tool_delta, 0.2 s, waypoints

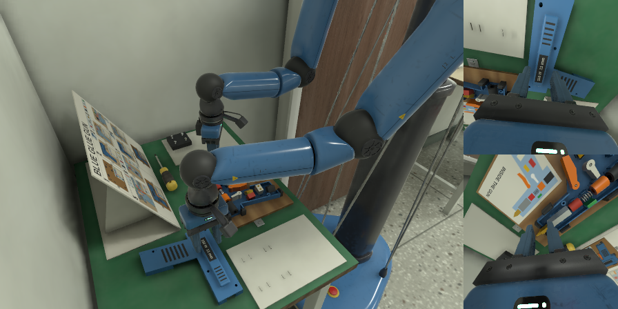R -60 566 714, 0 100 1, -10 1 -100, 27. L -64 591 420, 0 100 0, -88 0 -47, 42. Base. Camera 1432, -1 62 78, 100 1 0

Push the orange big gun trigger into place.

R543533500499500471500 L500500501500500500500 B501500500
